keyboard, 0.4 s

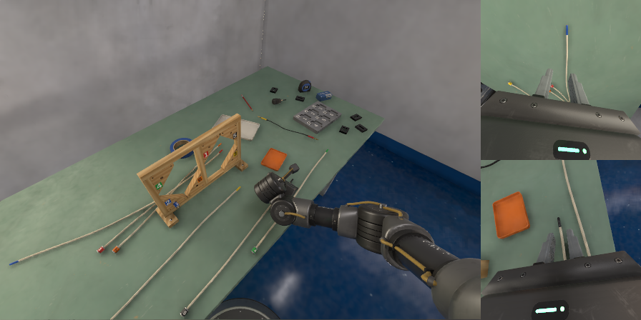R 184 688 455, 45 71 54, 77 0 -64, 24. L -693 560 182, 28 96 5, -17 0 98, 32. Base. Head 0 50. Camera 725, 0 77 64, 100 0 0

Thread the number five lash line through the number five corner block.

R> d1 f19 w1
